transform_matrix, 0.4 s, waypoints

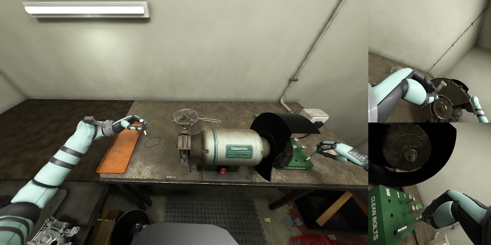R 399 -536 128, 56 1 -83, 71 51 48, 0, tips 12 35 103, 17 41 104, 3 50 107. L 429 173 218, -41 -91 -1, -91 41 0, 3, tips 14 -31 104, 19 -47 105, 4 -47 105. Base. Head 2 40. Camera 102 3 551, 73 2 -68, 3 -100 0
right matrix: -0.427 0.711 0.559 0.399 0.860 0.511 0.008 -0.536 -0.280 0.484 -0.829 0.128; gripper: 0.000; thumb: 0.012 0.035 0.103; index: 0.017 0.041 0.104; middle: 0.003 0.050 0.107
left matrix: 0.001 -0.910 -0.415 0.429 -0.008 0.415 -0.910 0.173 1.000 0.005 -0.007 0.218; gripper: 0.003; thumb: 0.014 -0.031 0.104; index: 0.019 -0.047 0.105; middle: 0.004 -0.047 0.105
base: 0.000 0.000 0.000
head: 0.031 0.699

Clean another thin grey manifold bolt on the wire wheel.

right matrix: -0.427 0.711 0.559 0.399 0.860 0.511 0.008 -0.536 -0.280 0.484 -0.829 0.129; thumb: 0.014 0.044 0.099; index: 0.017 0.036 0.102; middle: 0.004 0.043 0.104
left matrix: 0.002 -0.910 -0.415 0.430 -0.009 0.415 -0.910 0.172 1.000 0.005 -0.007 0.218; gripper: 0.000; thumb: 0.015 -0.044 0.100; index: 0.018 -0.038 0.102; middle: 0.004 -0.043 0.103
